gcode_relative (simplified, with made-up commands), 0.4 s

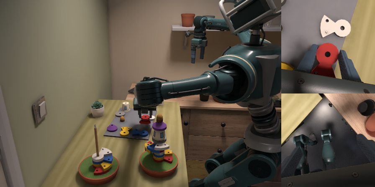R 361 -208 298, 0 0 -100, 0 -100 0, 110. L 456 182 66, 25 -39 -88, -84 -54 0, 43. Base. Camera -192 1098 649, 55 -74 -38, -81 -59 -1

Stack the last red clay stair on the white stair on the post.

T2 G91 G1 X-1.4 Y34.7 Z51.3 A-0.1 B0.0 C16.9 S34.1
